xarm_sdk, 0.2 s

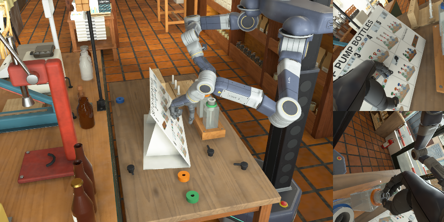R 384 33 184, 20 21 -96, -64 77 3, 12, tips 15 33 124, 24 61 125, 6 60 125, -10 42 56, -22 41 51. L 536 218 144, 0 -1 -100, -64 77 0, 57, tips 15 -11 124, 24 -83 126, 7 -83 126, -10 -40 66, -21 -39 60. Base. Camera 820 1298 861, -17 -84 -52, -98 21 -2
right.set_servo_cartesian([383.8, 33.4, 184.4, 178.1, 16.6, -140.8])
right.set_gripper_position(103)
right.move_thumb(14.7, 33.4, 123.7)
right.move_index(23.8, 60.6, 124.7)
right.move_middle(5.9, 59.6, 125.1)
right.move_ring(-10.0, 42.5, 56.1)
right.move_little(-21.6, 41.5, 51.4)
left.set_servo_cartesian([536.1, 218.1, 144.4, -179.9, -0.4, -140.2])
left.set_gripper_position(509)
left.move_thumb(15.0, -10.7, 124.4)
left.move_index(23.7, -82.9, 125.6)
left.move_middle(6.6, -83.4, 125.6)
left.move_ring(-9.9, -40.3, 66.2)
left.move_little(-21.1, -39.5, 59.9)
base.move(0.0, 0.0, 0.0)

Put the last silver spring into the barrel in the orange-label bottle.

right.set_servo_cartesian([384.0, 33.1, 183.0, 178.2, 16.6, -140.7])
right.set_gripper_position(129)
right.move_thumb(14.7, 31.4, 123.7)
right.move_index(23.8, 62.6, 124.7)
right.move_middle(5.9, 61.6, 125.1)
right.move_ring(-10.1, 42.7, 55.8)
right.move_little(-21.0, 40.6, 52.2)
left.set_servo_cartesian([536.3, 218.3, 144.3, -179.9, -0.3, -140.2])
left.set_gripper_position(512)
left.move_thumb(15.1, -9.9, 124.4)
left.move_index(23.6, -83.1, 125.6)
left.move_ring(-9.9, -40.3, 65.7)
left.move_little(-21.7, -39.6, 59.5)
base.move(-0.1, 0.1, 0.0)
